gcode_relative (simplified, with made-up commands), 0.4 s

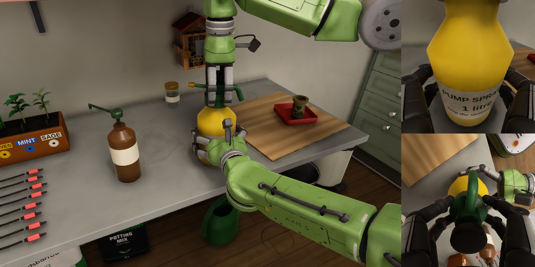R 591 54 191, 0 -1 -100, -76 66 -1, 45, tips 19 -30 146, 18 31 146, -18 32 146, -18 -31 146. L 592 54 74, 83 -53 -19, -53 -85 1, 91, tips 18 55 147, 18 -52 147, -18 -52 147, -18 54 147. Base. Camera 185 495 479, 60 -57 -56, -69 -73 0

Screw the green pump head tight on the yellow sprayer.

T1 G91 G1 X-0.6 Y0.1 Z-0.5 A0.3 B-0.1 C-47.0 S29.7
T2 G91 G1 X0.0 Y0.0 Z0.0 A0.0 B0.0 C0.0 S76.5
